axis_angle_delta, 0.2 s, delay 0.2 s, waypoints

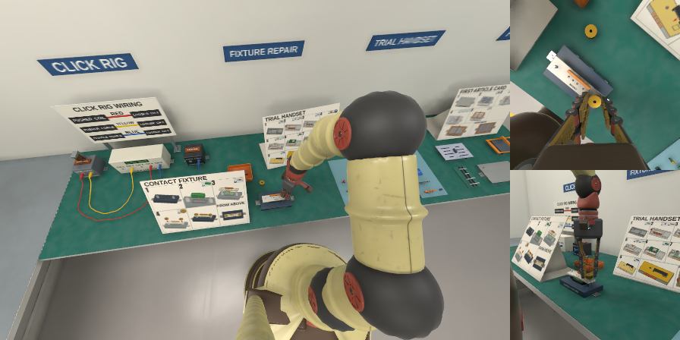R 425 98 79, 0 0 -100, 87 -49 0, 25. Base. Camera 42 203 939, 49 7 -87, 15 -99 0

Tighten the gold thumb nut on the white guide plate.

position: 0.1 0.0 0.1; rotation: 0.00 0.00 -1.00 51.3; gripper: 1.8
base: 0.0 0.0 0.0
